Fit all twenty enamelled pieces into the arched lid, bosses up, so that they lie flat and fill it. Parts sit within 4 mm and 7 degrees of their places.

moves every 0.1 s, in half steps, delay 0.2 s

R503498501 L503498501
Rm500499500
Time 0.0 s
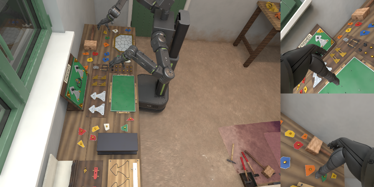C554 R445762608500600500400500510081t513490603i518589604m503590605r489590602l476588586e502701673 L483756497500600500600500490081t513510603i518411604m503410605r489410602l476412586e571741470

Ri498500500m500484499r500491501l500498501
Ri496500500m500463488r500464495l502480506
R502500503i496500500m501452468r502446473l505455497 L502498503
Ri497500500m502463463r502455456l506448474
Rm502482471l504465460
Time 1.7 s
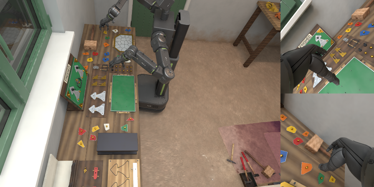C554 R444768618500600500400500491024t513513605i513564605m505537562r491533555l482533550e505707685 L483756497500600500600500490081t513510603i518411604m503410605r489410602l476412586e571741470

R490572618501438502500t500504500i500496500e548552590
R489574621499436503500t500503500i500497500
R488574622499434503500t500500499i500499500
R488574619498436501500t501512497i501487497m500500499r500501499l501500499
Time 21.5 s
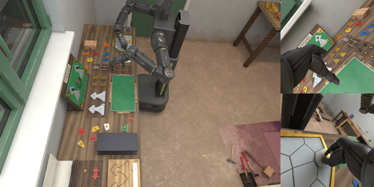C554 R492804601501600495564495424005t513527605i513552605m506537554r492535548l482534544e502743686 L483756497500600500600500490081t513510603i518411604m503410605r489410602l476412586e571741470

R495458480505502501500i500502500m500500502r500500502l500500501e485464479
R486454457507502500500t500499500m500501503l500499502
R472464423507500500500m500500504r500499505l501498503
R462478395505500501500
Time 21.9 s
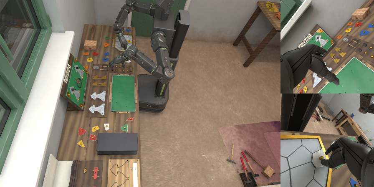C554 R491799598501600498564498423010t513523605i513555605m506538556r492535550l482534546e500739683 L483756497500600500600500490081t513510603i518411604m503410605r489410602l476412586e571741470

R459490382504500502500r500499504l500499502
R461502386m500500502e474510380
R470522413l500500501e484518400
R482544443r499500501l500500501e493524431
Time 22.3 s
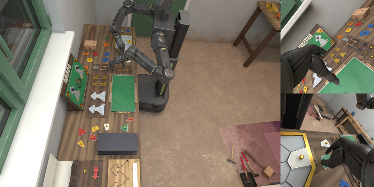C554 R485797583500600500564500423010t513523605i513555605m506537559r492533554l482532548e494738666 L483756497500600500600500490081t513510603i518411604m503410605r489410602l476412586e571741470

R491554470m500500502e500534458
R497554488l500500501e504534479
R501538497e503522489
Rm500500501l500501501e501514495
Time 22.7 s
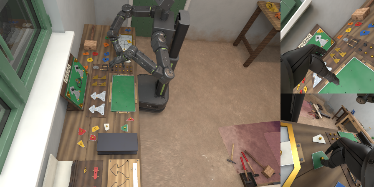C554 R482804575500600500564500423010t513523605i513555605m506537561r491533555l482532549e493743657 L483756497500600500600500490081t513510603i518411604m503410605r489410602l476412586e571741470

hold
hold
hold
R501498502
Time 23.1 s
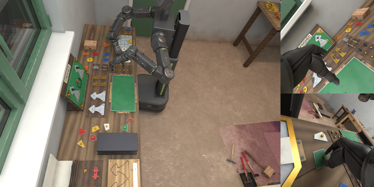C554 R482807575500600500564500423010t513523605i513555605m506537562r491533555l482533550e494744657 L483756497500600500600500490081t513510603i518411604m503410605r489410602l476412586e571741470

Li499500500m500506500r500501500
Li498500500m500528495r500517501l501507503
Li496500500m501547477r501544490l503531505
Li496500500m502545463r502554465l506551489
Lm502526466r502539456l505547465
Ll504525461
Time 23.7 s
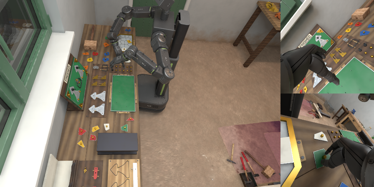C554 R482807575500600500564500423010t513523605i513555605m506537562r491533555l482533550e494744657 L483756497500600500600500490068t513510603i515411604m503447594r490440600l478430591e571741470

Lm500502492r501501483l501506475
Lm500501495l500499491
Lm500500496r500499497l500500496
L501498502
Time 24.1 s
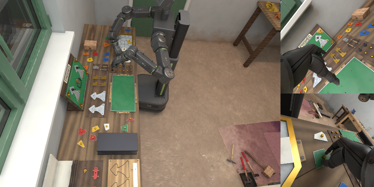C554 R482807575500600500564500423010t513523605i513555605m506537562r491533555l482533550e494744657 L483756497500600500600500490060t513511603i513412604m505463566r492467558l482468553e571741470

L498500504500502500500r500500499
L492500507503504501500
L486502511504508500500e480508498
L478502518505510501500e473512498
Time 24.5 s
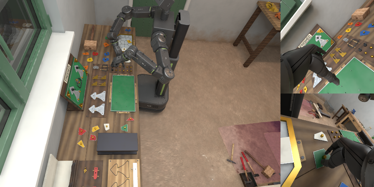C554 R482807575500600500564500423010t513523605i513555605m506537562r491533555l482533550e494744657 L482756497500600500599500490060t513511603i513412604m505463562r492466556l482467550e570741470

L471502522505514501500e461516498
L465502524504516500500e456510496
L460502527506518499500e447506497
L456498527503520498500e438500498
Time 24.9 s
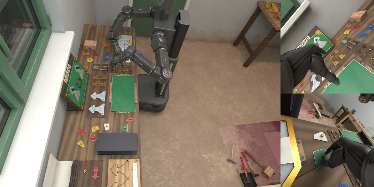C554 R482807575500600500564500423010t513523605i513555605m506537562r491533555l482533550e494744657 L479757500500600503599500484060t513511603i513412604m505463562r492466556l482467550e565743470

L451494527502522499500e438494498
L449490524500524500500e434484500
L450486518497522499500e437474501
L451480511493520500500e440466501
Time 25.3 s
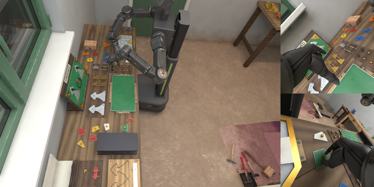C554 R482807575500600500564500423010t513523605i513555605m506537562r491533555l482533550e494744657 L471757504502600505596499472060t513511603i513412604m505463562r492466556l482467550e556742470

L454474498488518500500e452456501
Re500498496 L457468484486514499500e457448503
L465462465484510500500e471440502
L472458447482504501500
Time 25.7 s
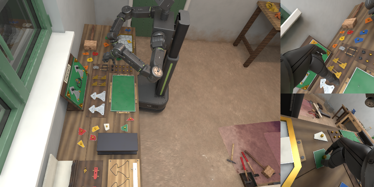C554 R482807575500600500564500423010t513523605i513555605m506537562r491533555l482533550e494744657 L464754505503600501593497463060t513511603i513412604m505463562r492466556l482467550e547736470

Re500502500 L483452426482498501500e498432501
L493448408482492501500e514432501
L510446389482486501500e531432500
L526446369485478502500e547440500
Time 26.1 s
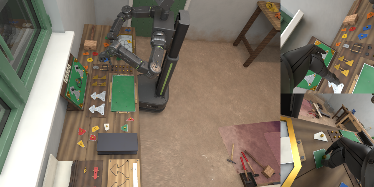C554 R482807575500600500564500423010t513523605i513555605m506537562r491533555l482533550e494744657 L458747495503600491592494461060t513511603i513412604m505463562r492466556l482467550e545727470

L545452358488474503500e558452500
L560460353491472505500e563468499
L574470352496470505500e570482500
L585482355500470504500e570496500
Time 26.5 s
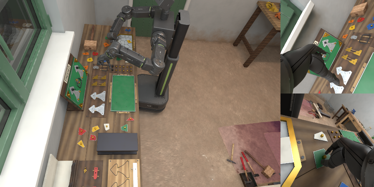C554 R482807575500600500564500423010t513523605i513555605m506537562r491533555l482533550e494744657 L463739473503599485596493473060t513511603i513412604m505463562r492466556l482467550e553718470

L593494361505470504500e568506501
L598508372508470505500e569516502
L597520387509472504500e559524501
L594530401511474503500e556530503
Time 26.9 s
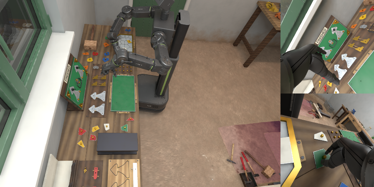C554 R482807575500600500564500423010t513523605i513555605m506537562r491533555l482533550e494744657 L476738451503599487599496489060t513511603i513412604m505463562r492466556l482467550e565718470

L585536416512478504500e546534502
L577540430512482504500e543534505
L566540446512484504500e535532504
L553536461511488503500e525526503
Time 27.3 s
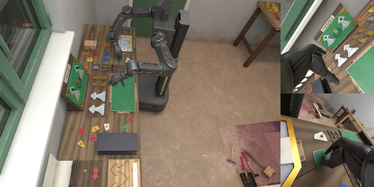C554 R482807575500600500564500423010t513523605i513555605m506537562r491533555l482533550e494744657 L488742438501600494600499500060t513511603i513412604m505463562r492466556l482467550e574723471

L542528472508490502500e514524501
L527520483
hold
hold
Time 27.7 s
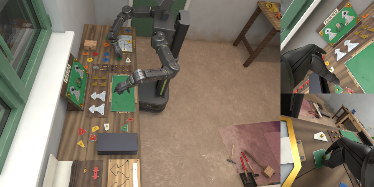C554 R482807575500600500564500423010t513523605i513555605m506537562r491533555l482533550e494744657 L496748431500600500600500507060t513511603i513412604m505463562r492466556l482467550e577727471

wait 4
L504496502
L505496504
hold
hold
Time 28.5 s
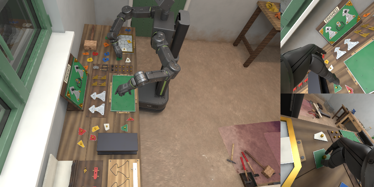C554 R482807575500600500564500423010t513523605i513555605m506537562r491533555l482533550e494744657 L497749430500600500600500508060t513511603i513412604m505463562r492466556l482467550e578727471

hold
Rt500502500i500498500 Lt500498501i500502501
Rt500505500i500495500 Lt500493501i500507501
Rt500505500i500495500 Lt500489501i500512501
Rt500505500i501494500 Lt500488501i500512500
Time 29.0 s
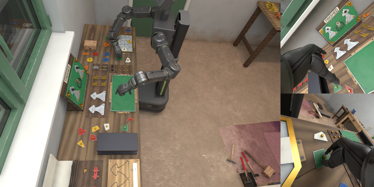C554 R482807575500600500564500423008t513525605i513554606m506537562r491533555l482533550e494744657 L497749430500600500600500508057t513509604i513415605m505463562r492466556l482467550e578727471

Rt500505500i501494500 Li500511500
Rt500505500i501494500 Li500511500
Rt500503499i500496499 Lt500496498i500512500
Rt501508497i501492496m500500498r500501498l501500498 Lt500493499i500512500
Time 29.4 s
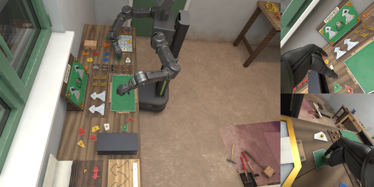C554 R482807575500600500564500423002t513528605i513549606m506537562r491533555l482533550e494744657 L497749430500600500600500508038t513497606i513428605m505463562r492466556l482467550e578727471

Rm500500497r500500497 Lt500490500i500511500
Rt501511497i502490497 Lt500489500i500505500
Rm500500497r500500498l500500498 Lt500489500i500505500
Rr500500498 Lt500490500
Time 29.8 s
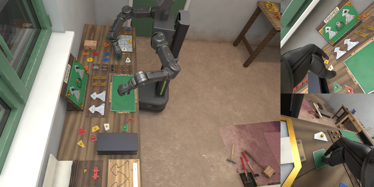C554 R482807575500600500564500423001t513529604i513548605m506537559r491534553l482533548e494744657 L497749430500600500600500508022t513488605i513443606m505463562r492466556l482467550e578727471

Rm500500497r500500498l500500498 Lt500499500i500505499
Lt499500500i499501500
Rm500500497r500501498l501501498 Lt499496500
R501484502 L503504498500498500500t500494499i500503499r500500499
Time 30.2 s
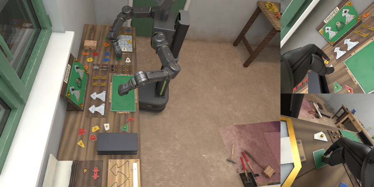C554 R482807575500600500564500423001t513529605i514548606m506537557r491533551l482533546e494744657 L497749430500600500600500508013t513481605i513446605m505463562r492466556l482467550e578727471

R503466505 L505510492500494500500t500498500i500499500r499500500e504492502
R505446523500502500500 L506520487500490500500t500498500i500499500e507488503
R510434550500506500500t501509497r500501499l500501499 L508526483500488500500e505486501
R518442595500510500500 L510538475500482500500t500499500
